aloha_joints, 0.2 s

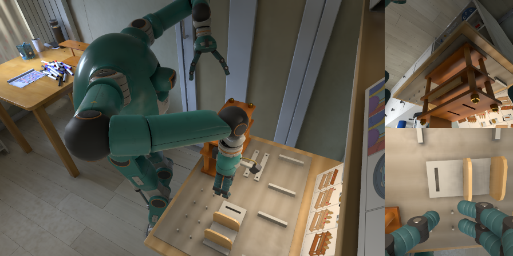R joints 103 101 -100 111 -78 80 -37, 374 -440 152, -2 -5 -100, -44 -90 5, 20, tips 0 -19 146, 12 18 146, -12 18 146. L joints 97 67 -61 132 -77 64 101, 328 34 250, 12 -48 -87, 98 20 3, 126, tips 0 75 145, 12 -74 146, -12 -74 147. Torso joints 483. Base. Camera 323 -867 753, -6 75 -66, 100 4 -5
[1.695, 1.169, -1.071, 2.312, -1.339, 1.125, 1.762, 1.00, 0.000, 0.075, 0.145, 0.012, -0.074, 0.146, -0.012, -0.074, 0.147, 1.802, 1.762, -1.747, 1.929, -1.355, 1.391, -0.644, 0.16, 0.000, -0.019, 0.146, 0.012, 0.018, 0.146, -0.012, 0.018, 0.146, 0.483, 0.000, 0.000, 0.000]

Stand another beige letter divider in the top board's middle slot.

[1.695, 1.169, -1.072, 2.312, -1.338, 1.125, 1.761, 1.00, 0.000, 0.076, 0.145, 0.012, -0.073, 0.147, -0.012, -0.074, 0.147, 1.707, 1.772, -1.782, 1.859, -1.388, 1.288, -0.745, 0.16, 0.000, -0.019, 0.146, 0.012, 0.018, 0.146, -0.012, 0.018, 0.146, 0.483, 0.000, 0.000, 0.000]
